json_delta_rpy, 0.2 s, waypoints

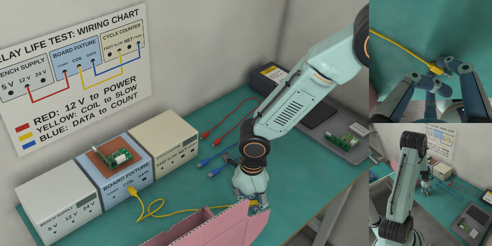R 356 223 816, -2 -5 -100, -47 -88 6, 31, tips 0 28 103, 18 11 147, -18 11 146. Base. Camera -19 764 1681, 57 -48 -67, -64 -77 0

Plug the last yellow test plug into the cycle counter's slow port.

{"arm": {"position": {"x": 0.0, "y": -0.2, "z": 0.1}, "grip": 0.18, "thumb": {"thumb_x": 0.0, "thumb_y": 0.1, "thumb_z": -0.1}, "index": {"index_x": -6.5, "index_y": -4.0, "index_z": -1.5}, "middle": {"middle_x": 6.5, "middle_y": -4.0, "middle_z": -1.5}}}
